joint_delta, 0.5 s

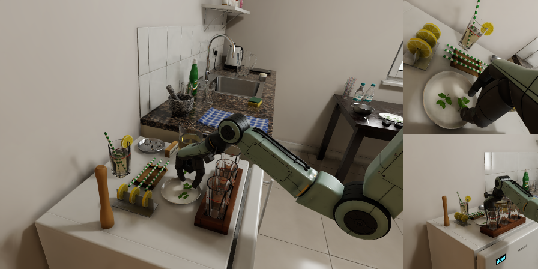R joints 18 5 106 0 -74 1, 588 -146 32, 0 0 -100, 95 -32 0, 16, tips 19 31 149, 20 81 150, 8 52 89, -13 48 80. Torso joints 714. Camera 407 459 527, 22 -87 -45, -95 -29 9

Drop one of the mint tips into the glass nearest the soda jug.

R498496488497517498499t500500500i500500500m500500500r500500500
